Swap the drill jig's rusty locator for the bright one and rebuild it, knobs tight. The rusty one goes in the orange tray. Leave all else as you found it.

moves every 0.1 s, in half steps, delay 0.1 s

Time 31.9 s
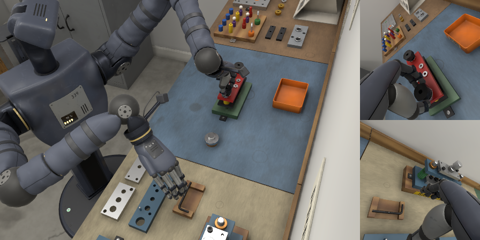C548 R471691371500600500568500427096t515488623i521606624m504606625r487607622l472604602e384666354 L517700459500600500474500404030t515475624i524430625m506431625r490457556l478458551e480630503

L498498502500466500500t500501500i500499500m500499500
L498498502498524500500t501502500i500498500m500498500
L500500502498578500500t501503500i500497500m500497500
L498500502500604500500t500502500i500497500m500497500
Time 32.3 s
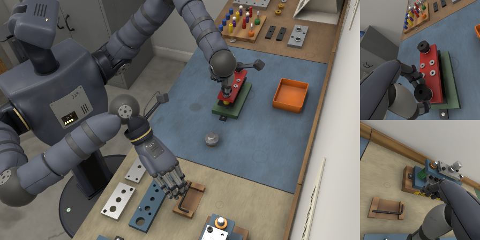C548 R471691371500600500568500427096t515488623i521606624m504606625r487607622l472604602e384666354 L517700459500600500481500402034t516478624i524429625m506429625r490457556l478458551e479630506

L498498502500610500500i500499500
L500498500500610500500t499502500r500500501l500500501
L500500500498608500500r500500503l500502504
L500500500498608500500i500499500r500501503l500501503
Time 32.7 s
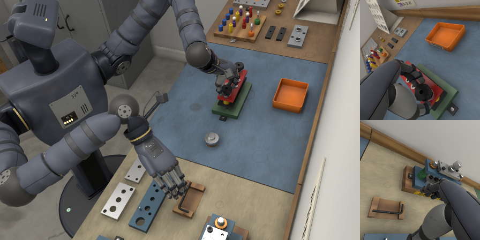C548 R470691371500600500568500427096t515488623i521606624m504606625r487607622l472604602e384666354 L517700460499600500414500449038t515480624i524427625m506426625r490457556l478458551e477637527

L500500500500608498500r500502507l500501504e506612612
L500500500500606498500m501499500r500501504
L500502500500602500500r499500504l501502504
L500502500502600500500r500500502
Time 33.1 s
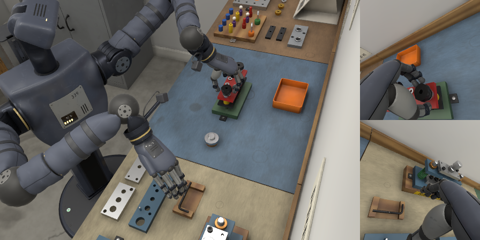C548 R470691371500600500568500427096t515488623i521606624m504606625r487607622l472604602e384667354 L517700460500600500404500527040t515481624i524426625m506426625r490459563l478460556e479665548

L500502500502598498500r500500502l501501503
L498502500500598500500r500500502e523630481
L498502500500600500500r500501501
L498502502502600500500r500501501
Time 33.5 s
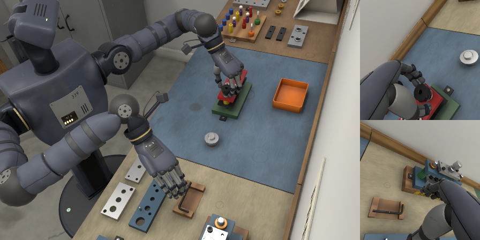C548 R471691371500600500568500427096t515488623i521606624m504606625r487607622l472604602e384666354 L517700460499600500448500586040t515481624i524426625m507425625r490459565l479461559e484691547

L498500502502592500500e483382515
L502496504500584498500
L500500498498590500500
L502498498498594500500
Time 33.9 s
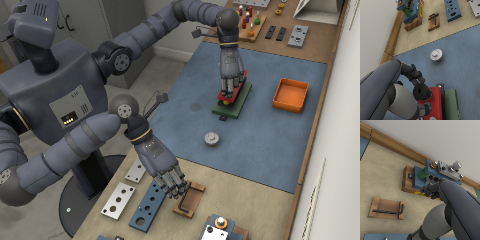C548 R470691371500600500568500427096t515488623i521606624m504606625r487607622l472604602e384666354 L517700460500600501515499599040t515481624i524426625m507425625r490460566l479461559e482667546

L502500498498600500500
L498500498500606500500
L498500498500608500500t500495500i500504500m500504500
L498500498500610500500
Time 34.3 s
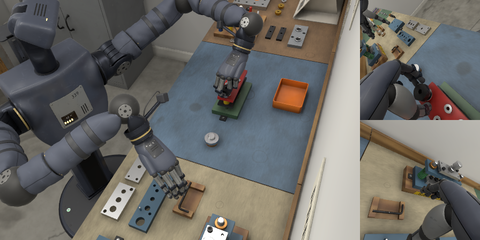C548 R471691371500600500568500427096t515488623i521606624m504606625r487607622l472604602e384666354 L517700460500600500573500568040t515481624i524426625m507425625r490460566l479461559e487656532

L500502498500588500500i500504500m500504500
L500502500500544500500t499500500i500499500m500499500
L498500502500512500500t500489498i499504499m499504499r500500499
Lt501475493i498511498m499510497r500500497l500500498
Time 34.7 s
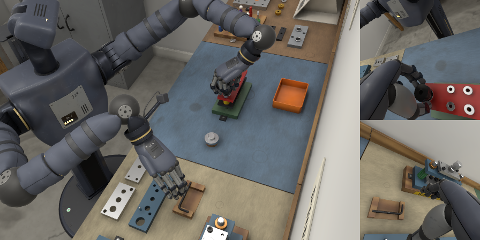C548 R471691371500600500568500427096t515488623i521606624m504606625r487607622l472604602e384666354 L517700459500600500599500513035t515479625i524429625m507429625r490460566l479461559e491652517

Lt502478494i499509498m499509497l501500497
L498500500500478500500t502478494i499509498r500500497
L498500500500434500500r500500497l501499497
L498498500500402500500t502478494m500508498r500500497
